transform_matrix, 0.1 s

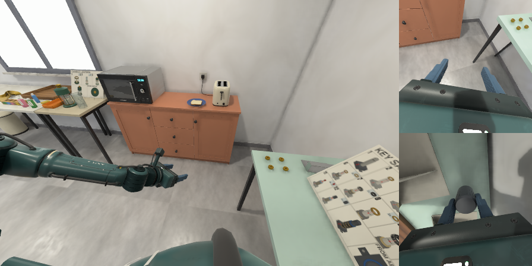R 209 -735 873, -2 0 -100, 1 -100 0, 45. L 461 163 914, 67 -37 -64, -48 -88 1, 78. Base. Camera 115 13 1404, 79 12 -60, 15 -99 0
right matrix: 1.000 0.012 -0.022 0.209 0.012 -1.000 -0.003 -0.735 -0.022 0.003 -1.000 0.873; gripper: 0.045
left matrix: 0.566 -0.482 0.669 0.461 -0.306 -0.876 -0.372 0.163 0.765 0.006 -0.644 0.914; gripper: 0.078
base: 0.000 0.000 0.000

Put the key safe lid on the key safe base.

right matrix: 1.000 0.011 -0.023 0.209 0.011 -1.000 -0.001 -0.735 -0.023 0.001 -1.000 0.920; gripper: 0.035
left matrix: 0.567 -0.482 0.669 0.461 -0.306 -0.876 -0.372 0.163 0.765 0.006 -0.644 0.914
